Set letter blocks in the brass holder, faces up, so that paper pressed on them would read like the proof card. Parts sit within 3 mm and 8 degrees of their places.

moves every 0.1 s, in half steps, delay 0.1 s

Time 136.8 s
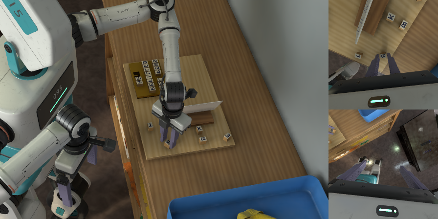C551 R464801427500600500463500407128e412748375 L527868508500600500576500435029e515776578

L502506500500500500471
hold
L500498500
L500484500
L499468502500502500500
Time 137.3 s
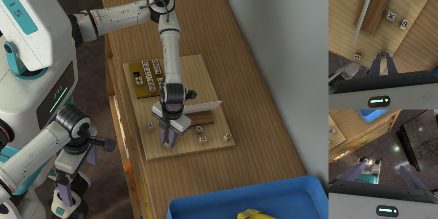C551 R464801427500600500463500407128e412748375 L527868508500600500576501435021e515776578

L493458514500512500500
L483456529500526500500
L468468553500548500500
L456484579500568500500
L448492598500582502500e441506601
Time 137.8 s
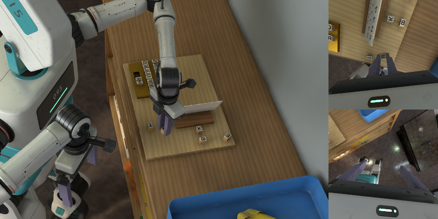C551 R464801427500600500463500407128e412748375 L520858520501600500549499413021e508773592

L443492609500590502500
L442494616502594501500
L447498616502592501500
L455500615502588500500
L460504613502586500500
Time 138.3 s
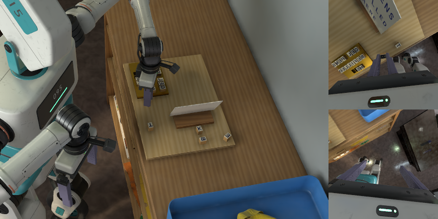C551 R464801427500600500463500407128e412747375 L506857551501600499465499406021e479784622

L468506609502582501500
L474508603502580501500e370562533
L479510598504578501500
L482510591504576501500
L488508575502564501500
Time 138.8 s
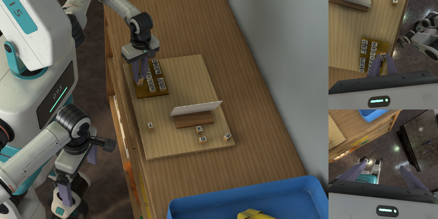C551 R464801427500600500463500407128e412747375 L499859578500600500410500456021e445799630

L492506549502544500500e450512498
L496506526502524500500e477510498
L500506510
hold
L500502500
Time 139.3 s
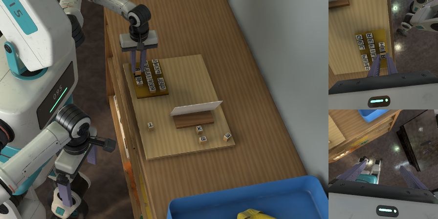C551 R464801427500600500463500407128e412748375 L498860585500600500403500477021e438801630

L500502500
hold
hold
L500510500
L500518500
L500520500500502500500
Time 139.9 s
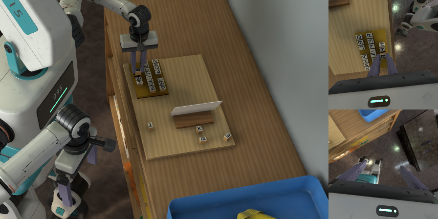C551 R464801427500600500463500407128e412748375 L498862585500600500403500476021e438800630

L500518500
L500514500
L500512500
L500512500
L500510500
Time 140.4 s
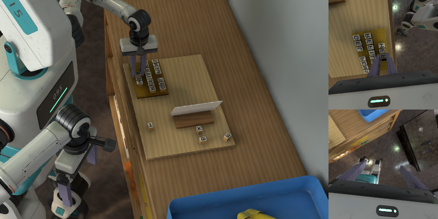C551 R464801427500600500463500407128e412748375 L498866585500600500403500477021e438800630

hold
hold
L500500500
hold
L500500500500500500510
L500500500500500500505
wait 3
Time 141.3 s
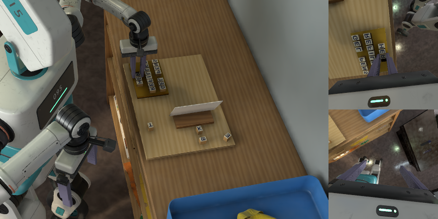C551 R464801427500600500463500407128e412748375 L498868585500600500403500477026e438799630

hold
L500500500500500500503
hold
L500498500
L500486500
L501472498e502506500
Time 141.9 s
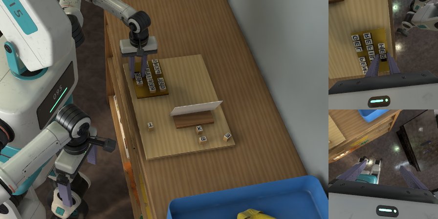C551 R464801427500600500463500407128e412748375 L498866585500600500403500477029e438799630

L502476483500498500500e515504500
L504488466e532496502
L508494442500496500500e562486501
L514494418500494500500
L519494396500492500500
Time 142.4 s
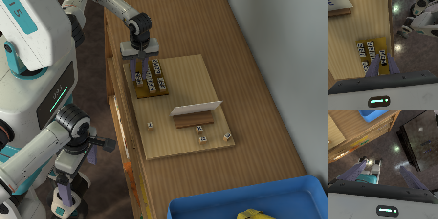C551 R464801427500600500463500407128e412747375 L500862573500600501403500474029e452796630

L524494383498490500500
L527494378498488500500
L533494376498486500500
L537494377498484500500e636434400
L544494380498482499500e614444389
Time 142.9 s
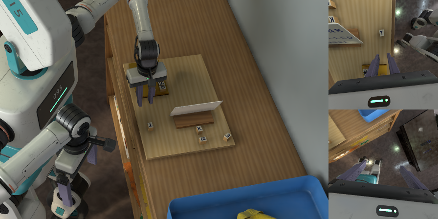C551 R464801427500600500463500407128e412747375 L508861540499600501407500463029e494778611

L556496385498480499500e591460393
L565498389496480501500e572476393
L580498400496478499500
L594498415498478499500
L609502440498480499500
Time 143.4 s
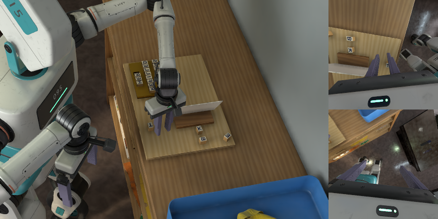C551 R464801427500600500463500407128e412747375 L527860511499600501416500445029e513772581

L621504463498482499500
L628506491498482499500
L629506513498484499500
L626506534500488498500e509518471
L616506545499490496500e509514471
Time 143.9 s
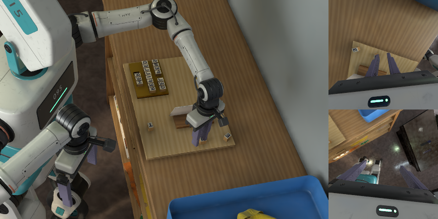C551 R464801427500600500464500407128e412747375 L560862509498600500426499433029e518777568

L598506545499492496500
L576506541500494498500
L556504533500496498500
L537504524
L520504514501498498500
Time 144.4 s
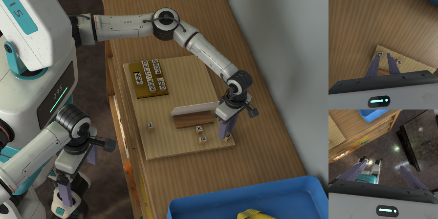C551 R464801427500600500463500407128e412747375 L578863518499600500429499429029e519781562

L507506504
hold
L500502500
hold
hold
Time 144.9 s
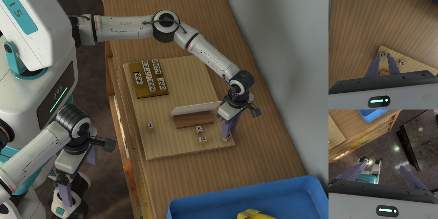C551 R464801427500600500463500407128e412747375 L579864519500600500430500429029e519782561

L500506502
L500514502
L500522500
L500524500500500500483
L500516500
L500506500500500500471
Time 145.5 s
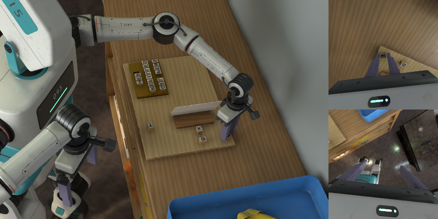C551 R464801427500600500463500407128e412747375 L579869519500600500430500429029e519784561

hold
L500498500
L500486500
L498470499
L486458493
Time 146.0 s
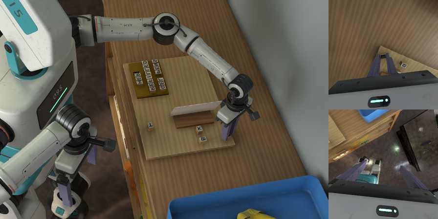C551 R464801427500600500463500407128e412747375 L579867519500600500430500429021e519782561

L469458483500502500500
L448470472500504500500
L423486464500506500500
L399492459499508502500
L383492461499508502500
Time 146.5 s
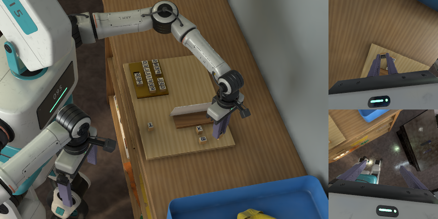C551 R464801427500600500463500407128e412748375 L565859512501600500427501432021e517775570

L376494475500510502500
L372494493500514502500e485478539
L375494519499516504500e478478553
L381496544501518504500
L394500570500520502500
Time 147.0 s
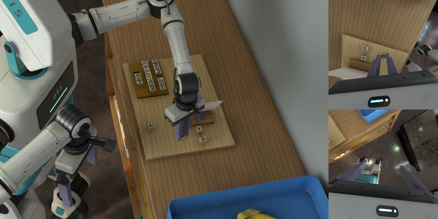C551 R464801427500600500463500407128e412747375 L531857511501600500419501441021e512770583

L409502591500522502500
L425502605501522504500
L436504615503522503500
L447504618502522501500
L455504623502520501500
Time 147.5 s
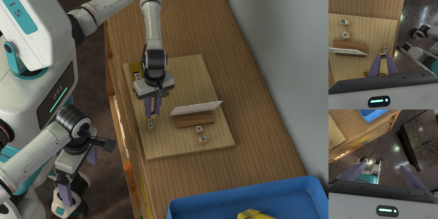C551 R464801427500600500463500407128e412748375 L509857537501600499409500459021e491778614

L462506627502516501500
L466508628502514501500
L472508629502514501500e341580540
L476508626502512501500e355572514
L480508608502508501500e385548500
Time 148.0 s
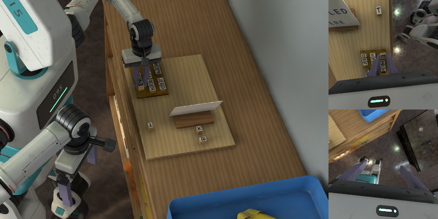C551 R464801427500600500464500407128e412747375 L500858571501600498404500472021e448800630

L483506589504506501500e416526494
L489504565504504501500e448502497
L493504545502504501500e467484500
L498506523500502502500
L500506508
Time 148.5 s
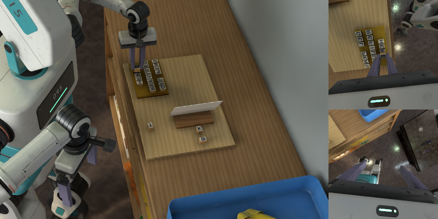C551 R464801427500600500463500407128e412747375 L497860589500600500403500477021e433801629

L500506502
L500502500
hold
hold
L500510500
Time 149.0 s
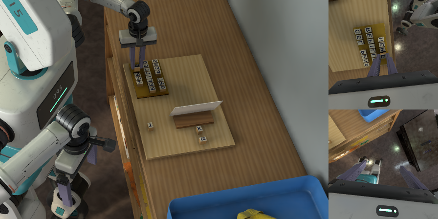C551 R464801427500600500463500407128e412747375 L497861590500600500403500477021e433801629

L498520500
L498522500
L500518500
L500514500
L500512500
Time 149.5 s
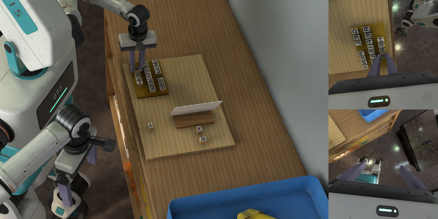C551 R464801427500600500464500407128e412747375 L497865590500600500403500477021e433800629

L500510500
L500510500
hold
L500502500
hold
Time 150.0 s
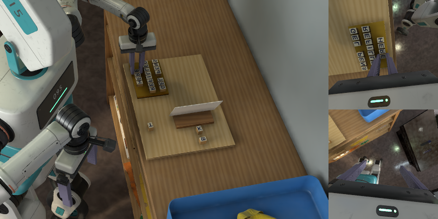C551 R464801427500600500463500407128e412747375 L497868590500600500403500477021e433800629

hold
L500500500500500500510
L500500500500500500505
hold
hold
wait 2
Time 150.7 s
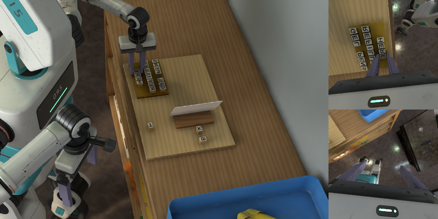C551 R464801427500600500463500407128e412747375 L497868590500600500403500477026e433800629

L500500500500500500503
hold
L500492500
L500476500e501508498
L504468501
L509468504
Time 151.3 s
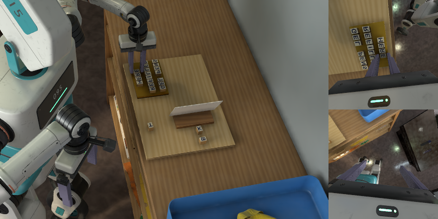C551 R464801427500600500464500407128e412747375 L497864590500600500403500477029e433801629

L519458510500500500540
L533438515500500500540
L539430517500500500520e541464508
L540432519e543452506
L533446515e534462504
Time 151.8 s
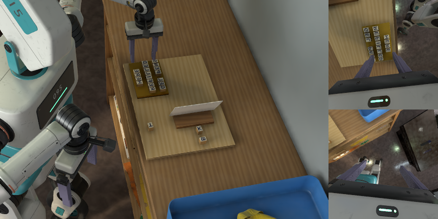C551 R464801427500600500463500407128e412747375 L503851593500600499403500477069e439797630

L523466511e521476503
L514484505e513488501
L507498502
hold
L498504500
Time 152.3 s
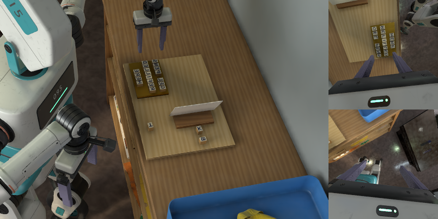C551 R464801427500600500464500407128e412747375 L509843595500600500403500477070e445791631

hold
L500502500
hold
hold
hold
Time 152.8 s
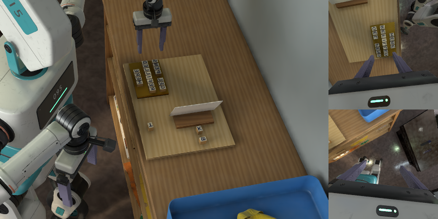C551 R464801427500600500463500407128e412747375 L509843595500600500403500477070e444791631

hold
hold
hold
hold
hold
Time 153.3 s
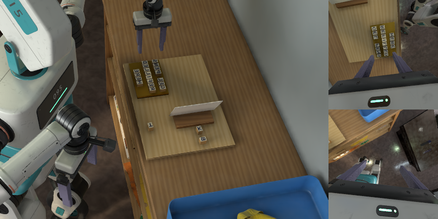C551 R464801427500600500463500407128e412748375 L509843595500600500403500477070e444791631

hold
hold
hold
hold
hold
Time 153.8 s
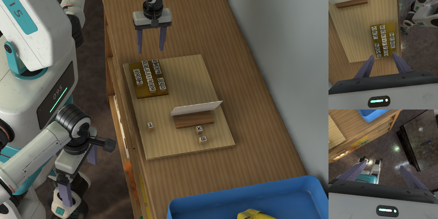C551 R464801427500600500463500407128e412748375 L509843595500600500403500477070e444791631

done
